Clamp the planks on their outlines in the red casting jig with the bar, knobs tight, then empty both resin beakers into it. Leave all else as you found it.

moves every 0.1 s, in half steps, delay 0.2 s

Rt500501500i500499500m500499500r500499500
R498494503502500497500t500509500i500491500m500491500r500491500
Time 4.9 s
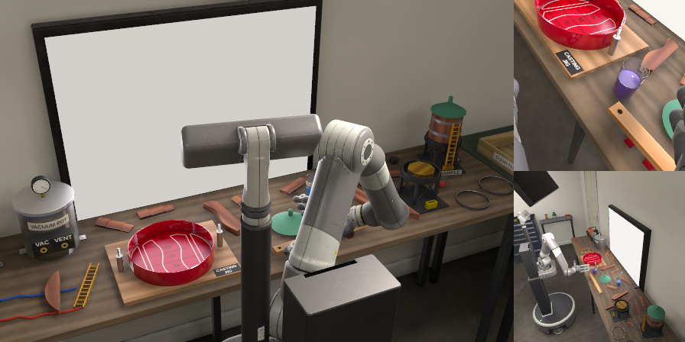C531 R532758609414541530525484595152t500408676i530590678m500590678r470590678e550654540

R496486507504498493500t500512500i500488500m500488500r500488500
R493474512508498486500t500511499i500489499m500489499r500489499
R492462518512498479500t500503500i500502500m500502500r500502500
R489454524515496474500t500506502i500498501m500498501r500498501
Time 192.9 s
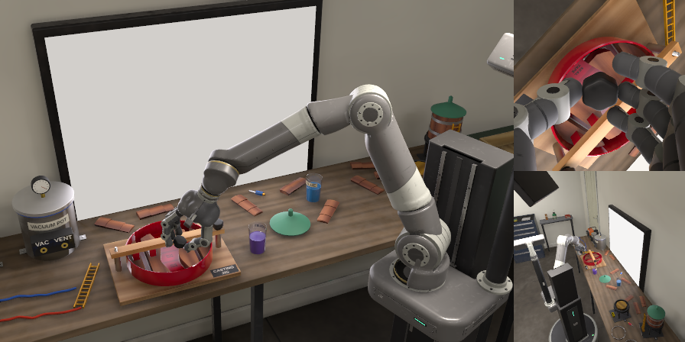C531 R449757592455589508417455533033t500471676i530521678m500527679r470521678e569652584

Rt500508498i500497499m500491498r500498499 B533500478
Rt500510497r500497499 B543499470
B552499464
R501500503t500507498r500499500 B558498460
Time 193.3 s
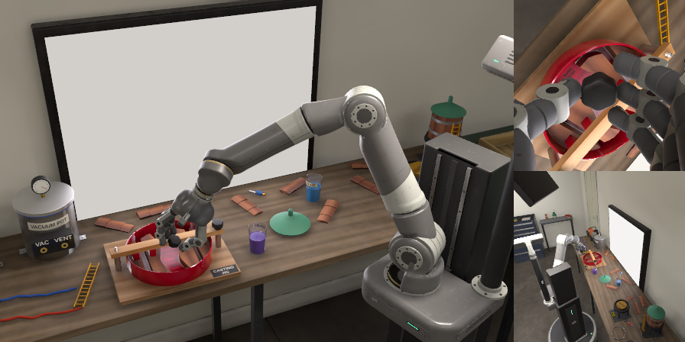C531 R442757593455589510419454537032t500471676i530520677m500527678r470520677e560652579

Rt500505499m500491498 B562498458
Ri500501500r500501500 B564497457
Rt500504499 B563497458
Rm500492497 B559498461
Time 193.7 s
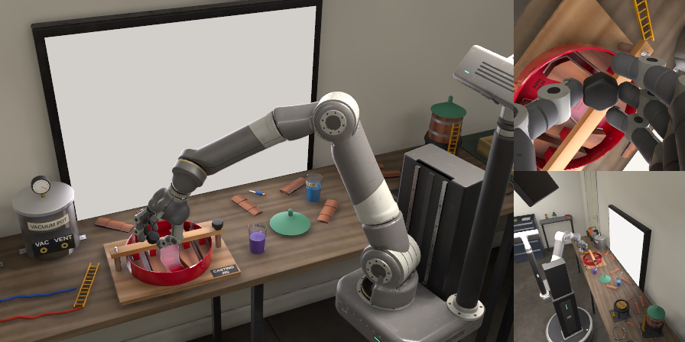C531 R425757598456589515424455546032t500472676i530519677m500528679r470519677e540652569

Rt500504499m500492498 B553498465
Rm500491497 B545498469
Rt500505498 B536499476
Rm500490497 B525499485
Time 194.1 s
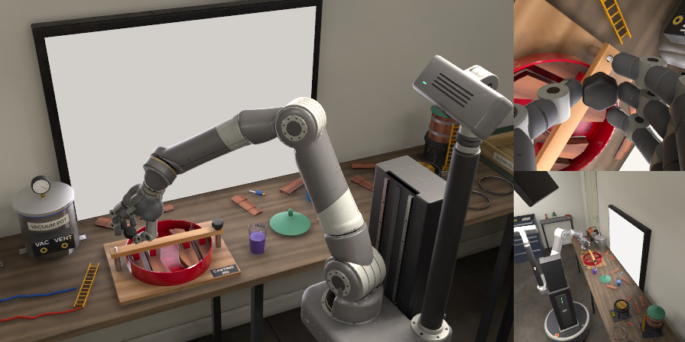C531 R410757605459589520430455555032t500472676i530520677m500527679r470520677e521652564

R499498497 B513499492
Rt500507498i500499500r500499500
Rt500509498i500498500m500489497
Rt500510498r500498500
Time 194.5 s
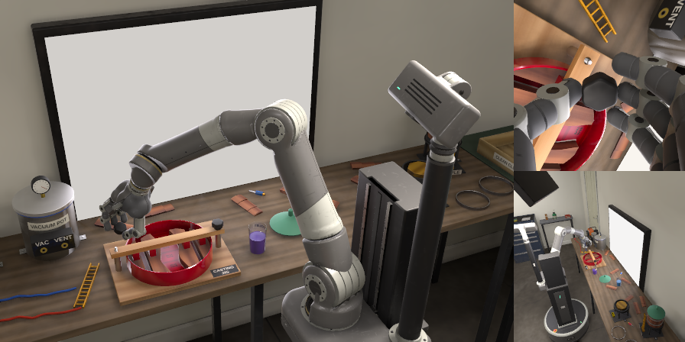C531 R404757608459589522432455558032t500471676i530520677m500527678r470520677e516652562

hold
Rt500508498m500490497
Rt500506498i500501500m500491497r500501500
Rt500504499i500502500r500502500
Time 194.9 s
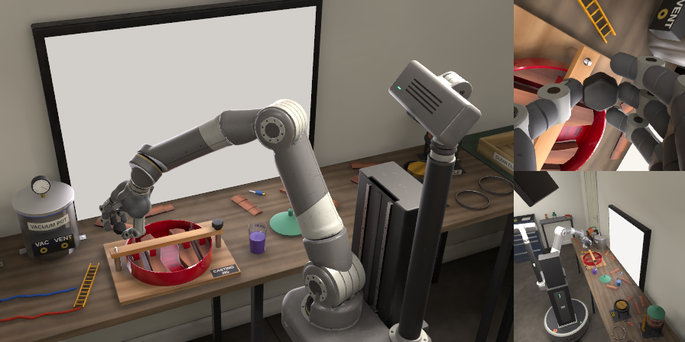C531 R404757608459589522432455557032t500472676i530518677m500528679r470518677e516652562

Rt500502499m500492498
Ri500502501m500493499r500502501
Rm500492498 B500500500
R497502501499500497500t500506498i500499500m500491497r500500501
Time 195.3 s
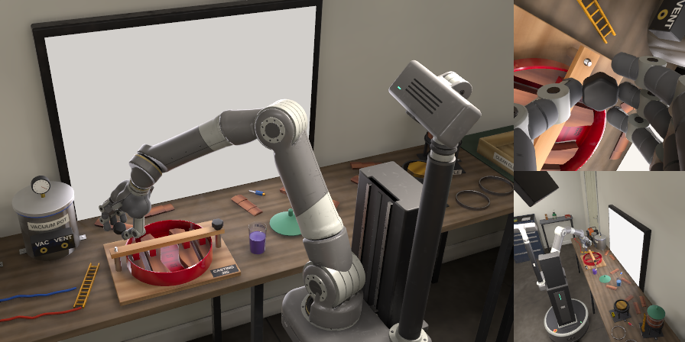C531 R404757607459589522432455557033t500471676i530520677m500527678r470520677e516652562

R496506502495500493500t500507498r500499499
R491512504492500486500
R486516508489500480500m500491498
R483520509487500474500
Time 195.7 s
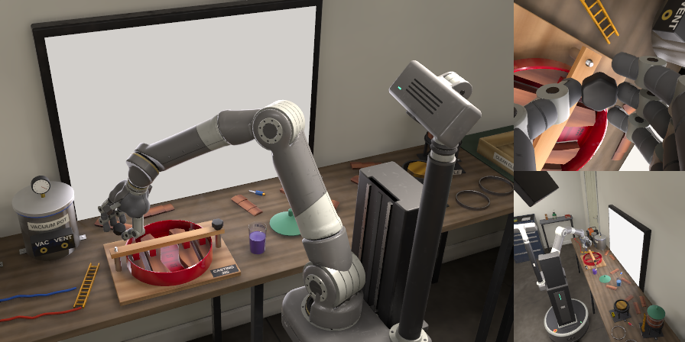C531 R403759608464592519430460559032t500471676i530519677m500527678r470519677e513654565

R482524511485500470500t500508498m500490498r500499500
R481526512485500470500
R481528510485500470500
R484528507487500474500
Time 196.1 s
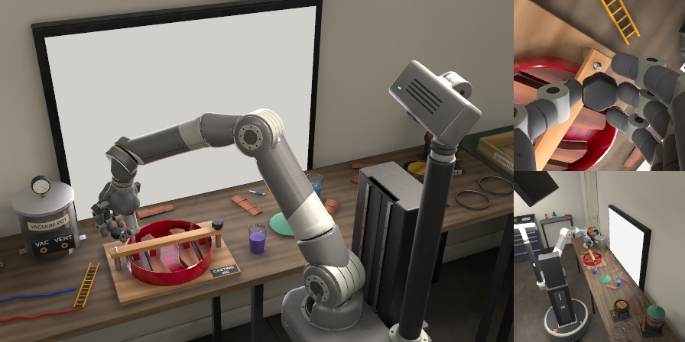C531 R399764610487599507423486562032t500472676i530519677m500527679r470519677e499665573

R490526506492500482500t500506499m500491497r500501500
R494522503494500490500t500505499
R497520501t500504499i500501500
R500520500499500497500m500492498r500501501
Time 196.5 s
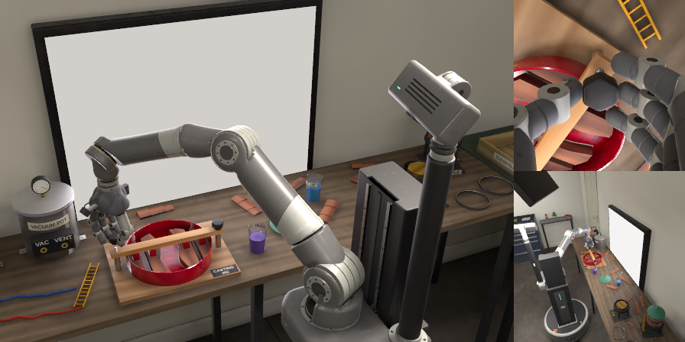C531 R397769611499600500422499563032t500472676i530519677m500527679r470519677e488677577

R500518500t500504499
R500514500
R500510500m500491497
R500506500
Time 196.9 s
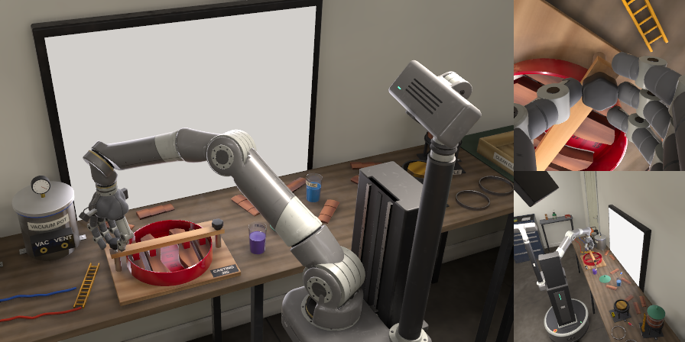C531 R397774611501600500422501562032t500471676i530520677m500527679r470520677e486679577

R500504500m500492498
R500504500
hold
hold
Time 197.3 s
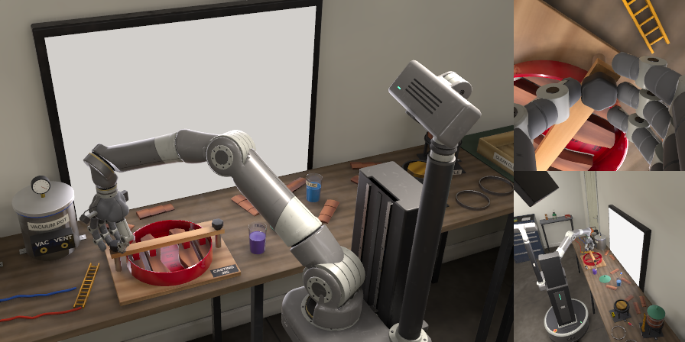C531 R397775611500600500422500563032t500471676i530520677m500527678r470520678e486679577

R500500500500544500500
R500500500500588500500
R500500500500602500500e495496485
R500500500500602500500
R500500500500602500500
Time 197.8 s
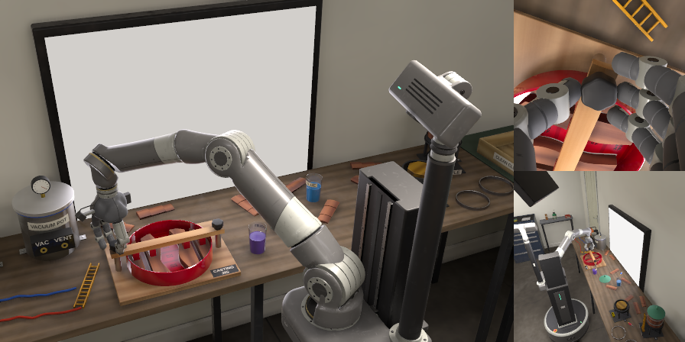C531 R397775611500600500455500589032t500471676i530520677m500527678r470520678e485679575

R500500500500602500500
R500500500500602500500e494496483
R500500500500602500500
R500500500500602500500
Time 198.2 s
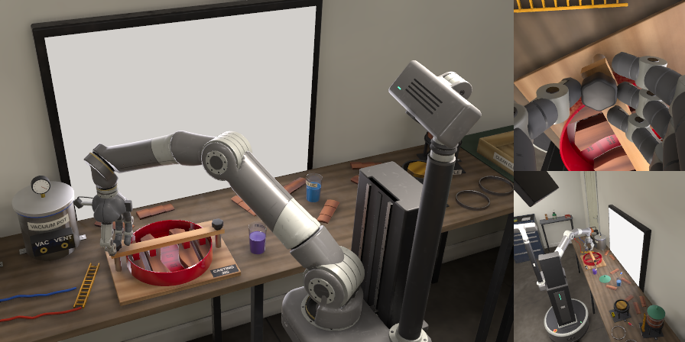C531 R397775611500600500540500592032t500471676i530520677m500526678r470520678e483678571

R500500500500602500500
R500500500500604500500
R500500500500606500500e490500481
R500500500501606498500
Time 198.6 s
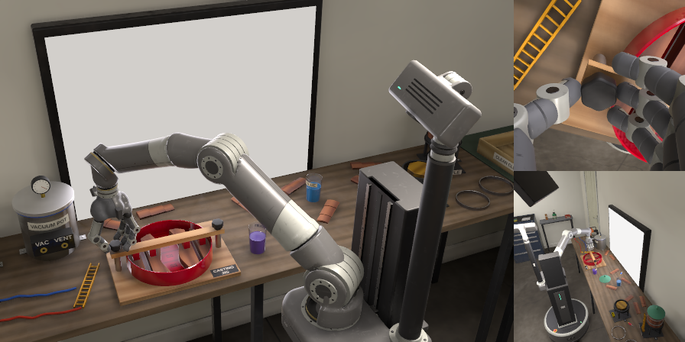C531 R397775611500600500593500536032t500471676i530520677m500527678r470520678e481678566

R500500500500606500500
R500502500500608500500e489502480
R500500500500608500500m500493498
R500502500500584500500t500502499m500497499
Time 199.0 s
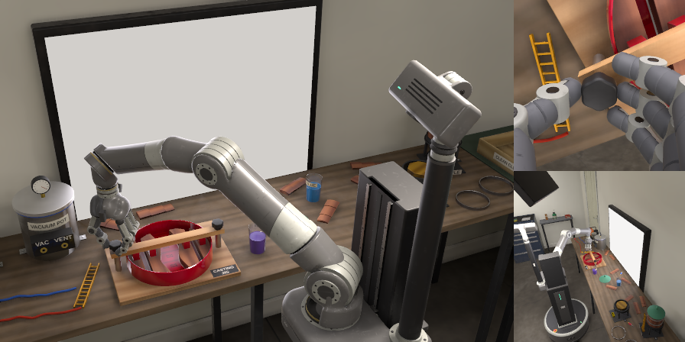C531 R397775611500600500590500457032t500471676i530520677m500527678r470520678e478678561

R500500500500540500500t500499500m500499500
Rt500498500i500502500m500501500r500502500
Rt500497500i500503500m500503500r500503500
Rt500496500i500505500m500504500r500505500
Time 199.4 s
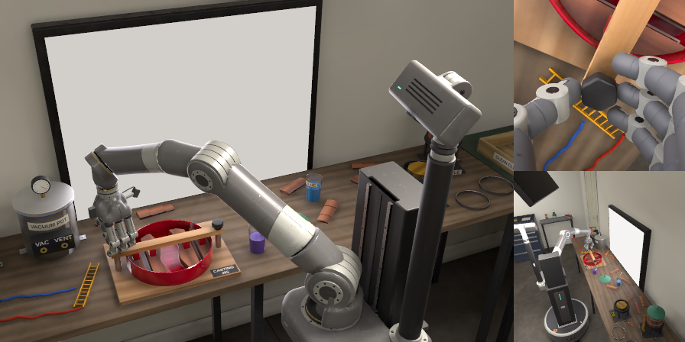C531 R397775611500600500567500426034t500470676i530520677m500527678r470520678e477679559

Rt500495500i500509500m500506500r500510500
Rt500497500i500508501m500503500
Rt500499500i500507501
R500500500500476500500
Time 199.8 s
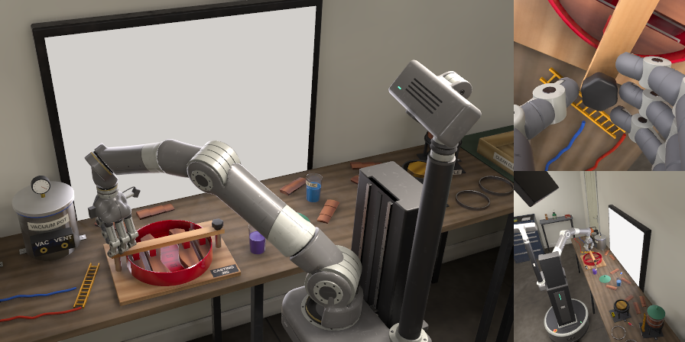C531 R397775611500600500568500427043t500466676i530527677m500532679r470527678e477679559

R500500500500432500500r500502500
R500500500500402500500
R500500500500394500500
R500500500500394500500
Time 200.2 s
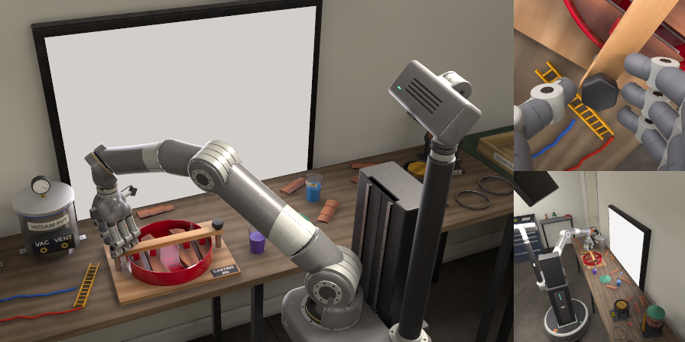C531 R397775611500600500588500453044t500465676i530531678m500533679r470532678e478678561

R500500500500394500500
R500500500500394500500
R501500498500394500500
R501498498500394500500e517498526
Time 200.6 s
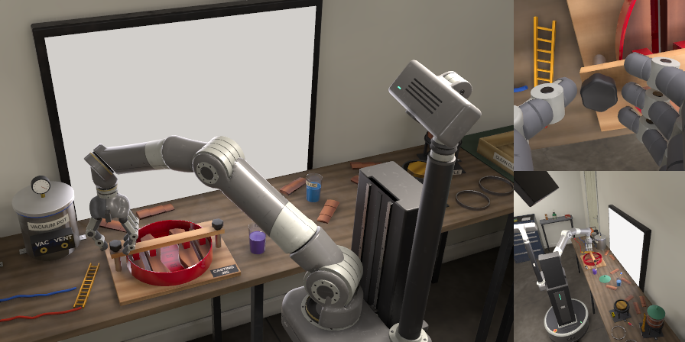C531 R397775611500600500595500532044t500465676i530531678m500533679r470532678e480678565

R500498500500394500500
R501500503500394500500
R500502500500396500500
R501500498498398499500
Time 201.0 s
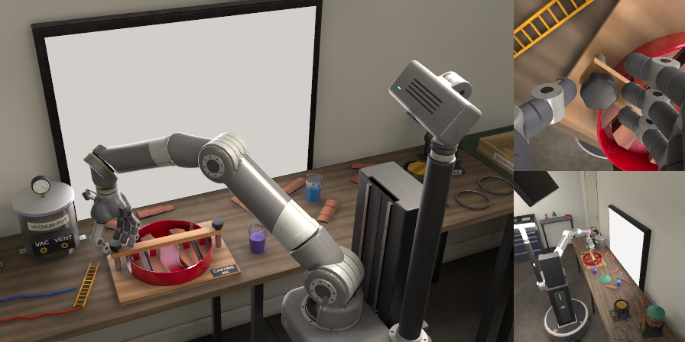C531 R397775611500600500541499591044t500465676i530531678m500533679r470532678e483678570

R500500500498400499500
R500500500500400500500
R500500500499398502500e514504524
R500498500500398500500
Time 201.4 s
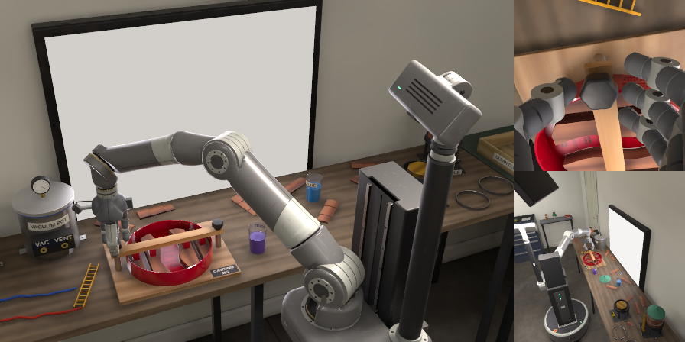C531 R397775611500600500465500594044t500465676i530531678m500533679r470532678e485679574

R502500501500400500500
R499500497500400500500
R500500500500398500500
R500500500500398500500e508508523
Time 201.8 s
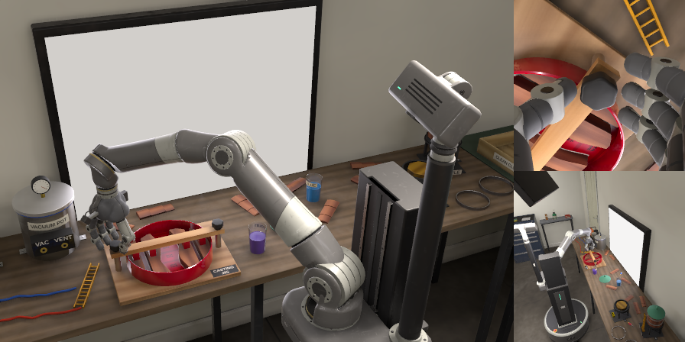C531 R397775611500600500409500542044t500465676i530531678m500533679r470532678e487679578

R500500500500400500500
R502500501500400500500
R501500498501398498500
R501500498501398498500t500503499i500498500m500496499r500498500
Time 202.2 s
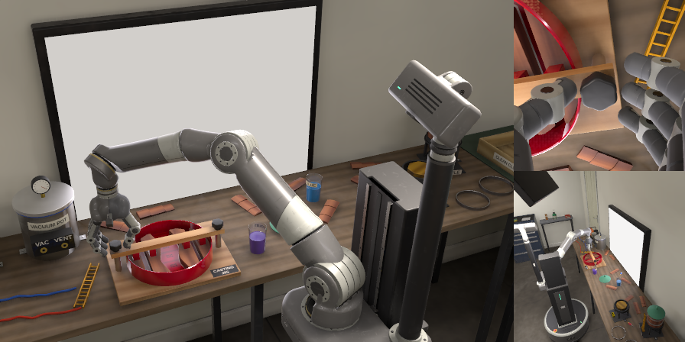C531 R397775611499600500406500467044t500465676i530531678m500533679r470532678e489681583

R500500500500398500500t500506499i500495500m500494499r500496500e507512520
R500500500500400500500t500506500m500494500
R499500502500430500500t500505500i500495500m500495500r500496500
R498498499500470500500t500504500i500496500m500501500r500496500
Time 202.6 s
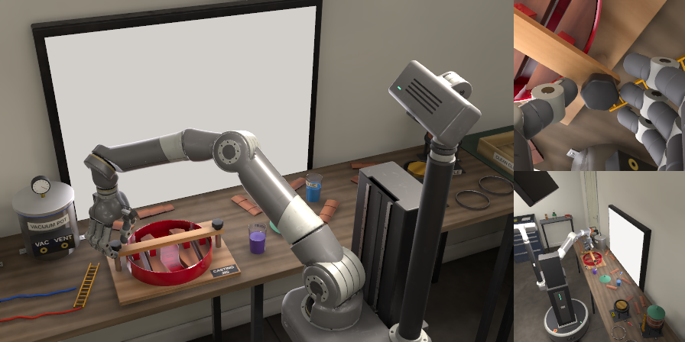C531 R397775611500600500456500410037t500468676i530529678m500529678r470530678e490683586

Rt500499500m500501500r500496501
R502500501500502500500t500502499i500500499m500498499r500501500
R501500498500532500500t500506498i500499499m500495499r500500499e493490484
R500500500500574500500t500511497i500497499m500493499r500498499
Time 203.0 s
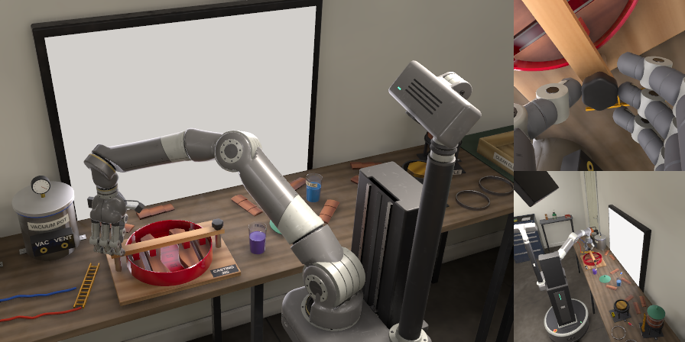C531 R397775611500600500478500403036t500470676i530525678m500529678r470526678e490683586

R498498499500596500500t500512497i500496499m500492498r500496499
R501500498500602500500i500496499
R499500497500602500500i500497499m500491498r500497499
R499498497500602500500i500497500
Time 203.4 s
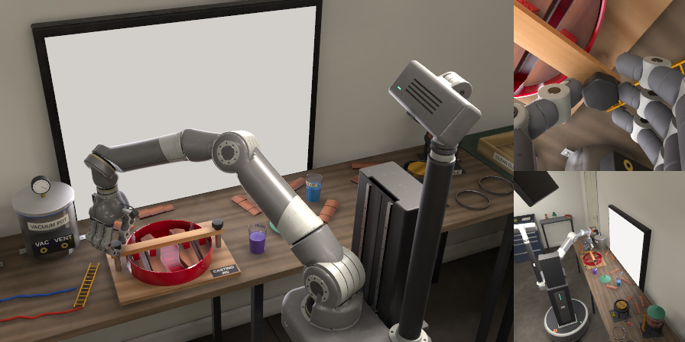C531 R398775611500600500429500429031t500473675i530522677m500528678r470524677e488681582

R498500499500602500500t500510497r500498500
R498500499500602500500
R498500499500602500500e494496487
R497500501500600500500t500509497i500501500
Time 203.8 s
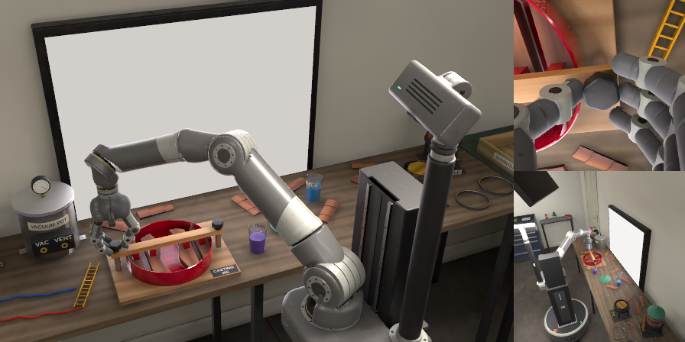C531 R398775611500600500400500509031t500474675i530519677m500528678r470522677e486679577

R497500501500600500500t500507498m500492498r500501500
R497500501502602501500i500502500r500502500
R497500501502602501500t500507498m500493498
R499500502500602500500
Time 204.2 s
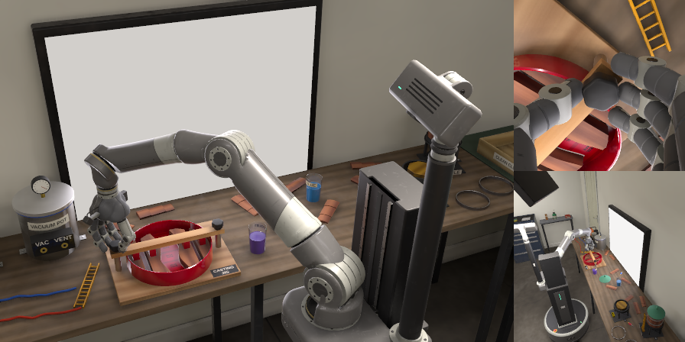C531 R398775611500600500435500576031t500473676i530520677m500528678r470522677e485678573

R499500502500602500500t500508497m500492498
R499500502500602500500t500509497i500499500r500499500e492500486
R499500502500606500500t500510497
R501500503500608500500i500498500m500491498r500498500
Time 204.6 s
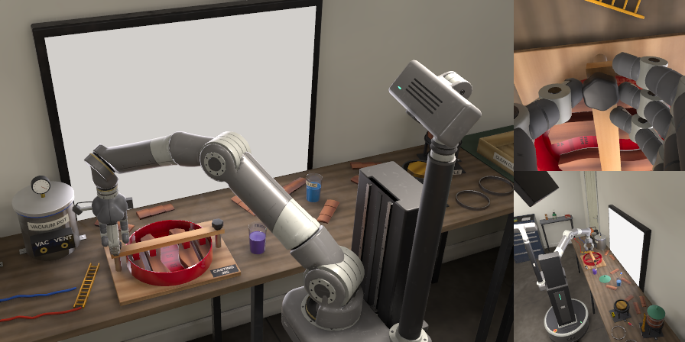C531 R397775611500600500508500600031t500473675i530521677m500528678r470523677e482678569

R501500503500608500500
R501500503500606500500
R501500503501606498500t500508498i500501500
R501500503501606498500m500492498r500501500e489504482
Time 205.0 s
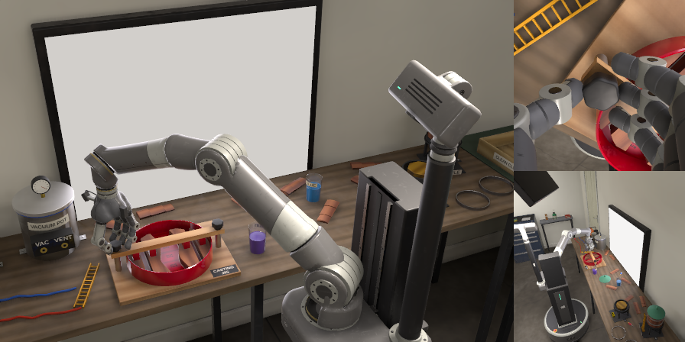C531 R397775611500600500571501570031t500474675i530519677m500528678r470522677e480678564

R503500502500608500500t500507498
R503500502500608500500t500506498i500501500m500493498r500502500
R502500501500606500500
R502500501500606500500t500506498
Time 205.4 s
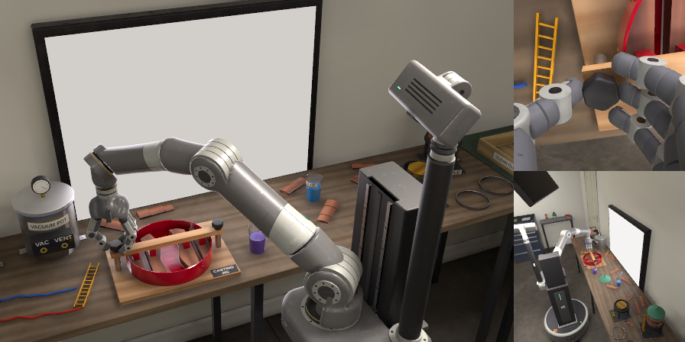C531 R397775611500600500599500486031t500473676i530520677m500528678r470522677e477679559

R503500499500600500500t500505499m500495499
R503500499501562498500t500502500m500498500
R503500499501522498500t500499500m500501500
Rt500498500i500502500m500502500r500502500
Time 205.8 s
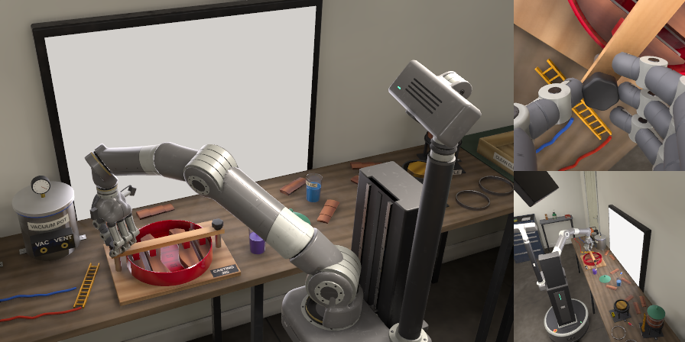C531 R397775611500600500570500429032t500473676i530520677m500528678r470523677e474680554

Rt500497500i500504500m500504500r500504500
Rt500496500i500505500m500505500r500505500
Rt500495500i500509501m500503500r500506501
Rr500505501
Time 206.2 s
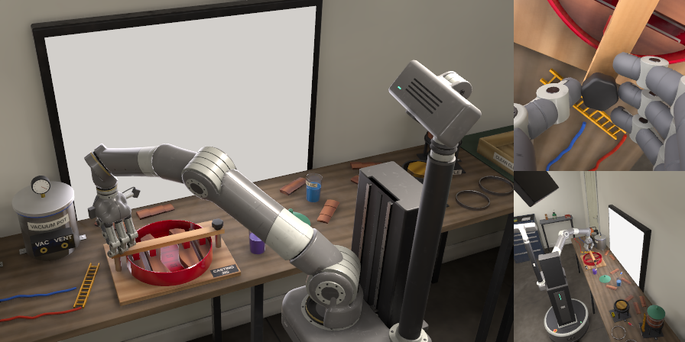C531 R397775611500600500567500426037t500470676i530523677m500530679r470525677e474680554

Ri500506501r500504501
R500500500500492500500
R500500500500454500500
R500500500500414500500i500501500e515492525
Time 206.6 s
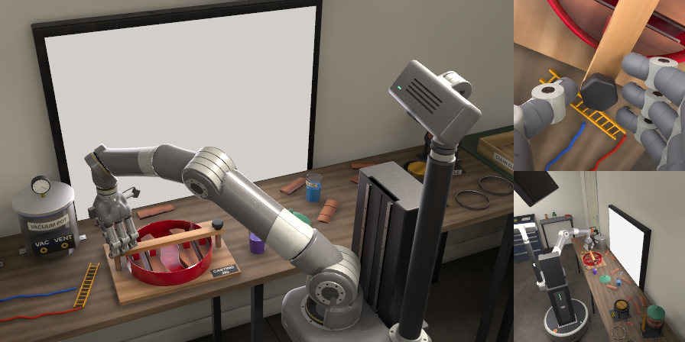C531 R397775611500600500568500427043t500466676i530530678m500533679r470531678e474680554

R500500500500396500500
R500498500500392500500
R500498500500392500500i500501500
R500500500500392500500
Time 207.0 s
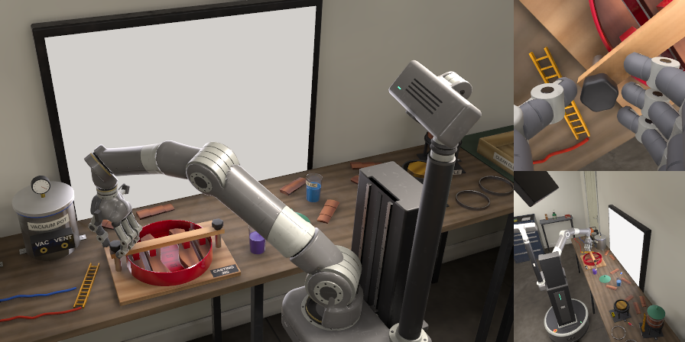C531 R397775611500600501600500493044t500466676i530531678m500533679r470531678e477679559

R500500500498392499500
R500500500498392499500e515498530
R500500500500396500500
R502500501499398502500
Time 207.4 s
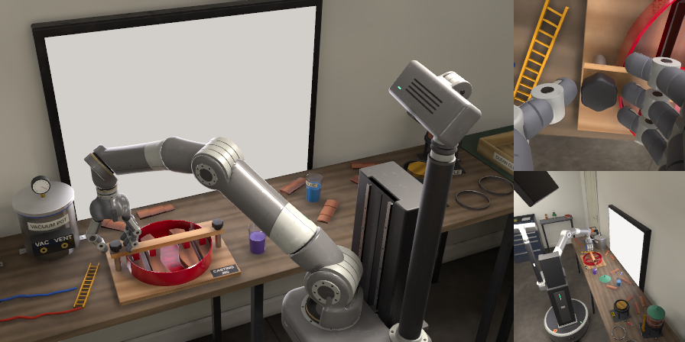C531 R397775611500600500579499561044t500466676i530532678m500533679r470531678e480678565

R501500498500398500500
R500500500500398500500
R500500500500398500500
R500500500500396500500e513506526
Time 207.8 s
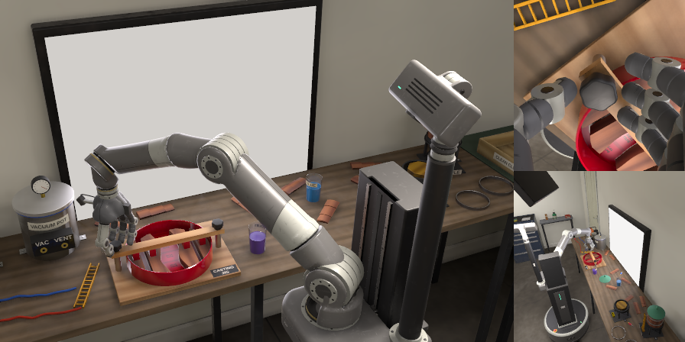C531 R397775611500600500513500599044t500466676i530532678m500533679r470531678e482678569

R500500500500398500500
R502500501500398500500
R501498498498398499500
R500500500498398499500
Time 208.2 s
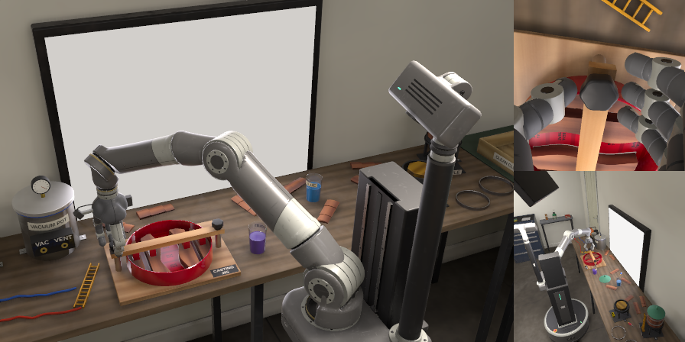C531 R397775611500600500431499573044t500466676i530532678m500533679r470531678e485678574

R500500500500398500500
R500500500500398500500
R499498497500398500500e510506522
R500500500500398500500
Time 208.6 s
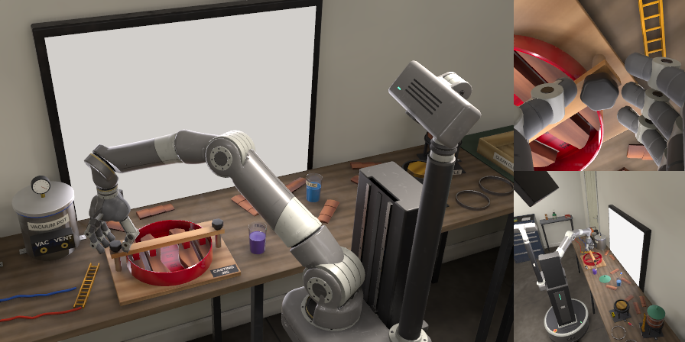C531 R397775611500600500401500512044t500466676i530532678m500533679r470531678e486680578

R502500501500396500500
R500500500500398500500
R500500500500398500500t500506499i500496500m500494499r500496500
R500500500500400500500e509510521
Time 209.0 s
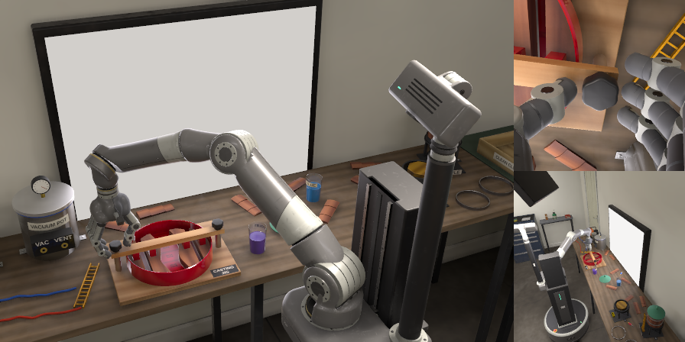C531 R397775611500600500428500431044t500466676i530532678m500533679r470531678e488681582

R500500500500408500500i500496500r500495500
R500500500500444500500t500505500i500496500m500495500r500496500e505508515
R500500500500482500500i500496500m500500501r500496500
Rt500501500i500501500m500499500r500501500
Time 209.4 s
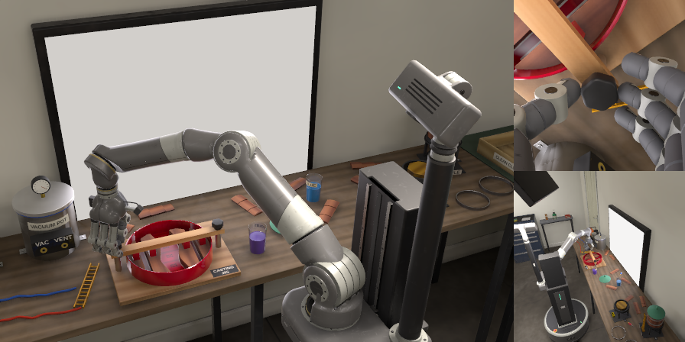C531 R397775611500600500482500402034t500471676i530528678m500528678r470527678e490683586

R500500500500508500500t500505499i500499500m500497499r500499500
R501500498500544500500t500509497i500498499m500494498r500497499
R501500498500582500500t500510497i500496499m500493498r500495499
R499500497500600500500t500511497i500495499m500492498r500494499
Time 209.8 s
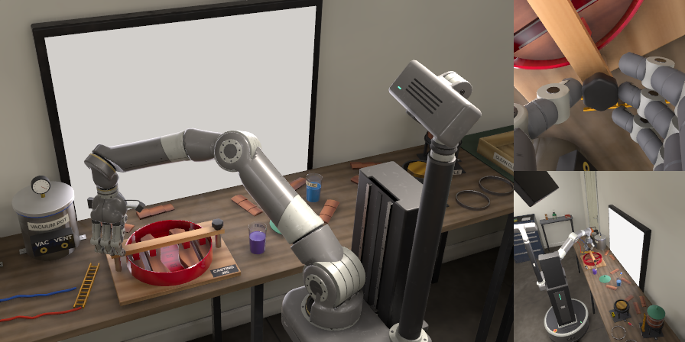C531 R397775611500600500476500403033t500472676i530527678m500528678r470526678e490682585

R498500499500604500500m500491498
R498500499500602500500i500497500
R498500499500602500500
R498500499500604500500t500508498
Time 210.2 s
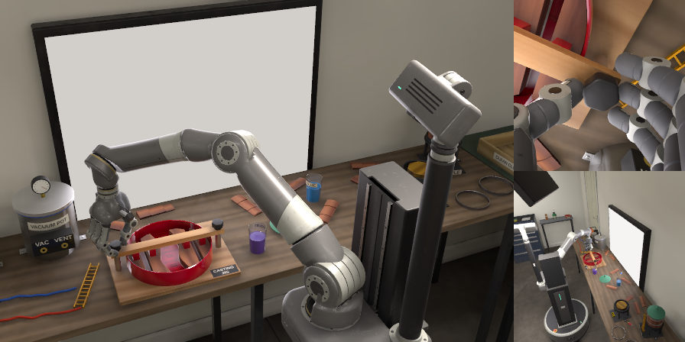C531 R398775611500600500416500445031t500474675i530522677m500528678r470520677e488681581

R498500499500602500500t500507498i500501500m500493498r500501500
R497500501500602500500t500506498r500502500
R497500501500604500500i500502500m500494498
R497500501502602501500t500505499m500494499e493496484
